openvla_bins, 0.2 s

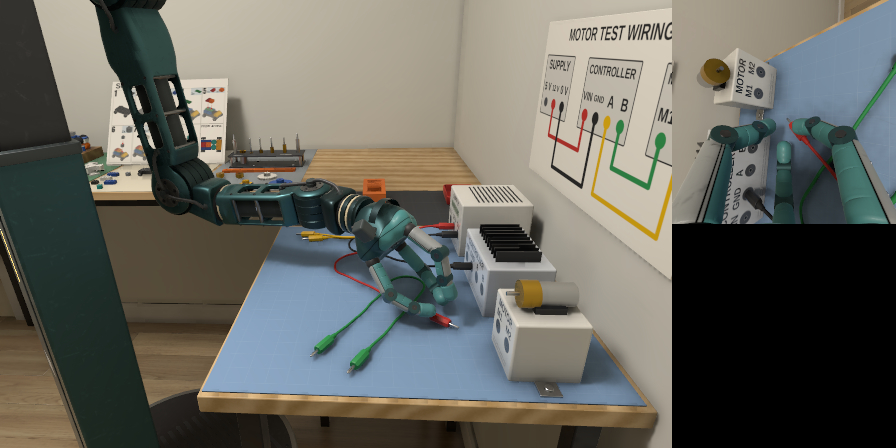R 140 101 587, 61 75 -25, -44 59 68, 23, tips 0 -20 153, 17 10 152, -17 10 152. Base. Camera 364, -3 -92 -39

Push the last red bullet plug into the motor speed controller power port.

129 138 130 129 129 128 40 128 128 128 128 128 128 128 128 128 128 128 128
